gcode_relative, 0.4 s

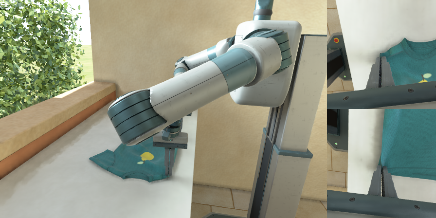R 353 -187 823, 0 0 -100, 100 0 0, 4. L 352 178 823, 0 0 -100, 100 8 0, 3. Base. Camera 261 930 1339, 15 -94 -32, -98 -17 3

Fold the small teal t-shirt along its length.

T1 G91 G1 X-0.5 Y0.0 Z-0.2
T2 G91 G1 X0.0 Y0.0 Z0.0 A0.0 B0.0 C0.0 S3.3
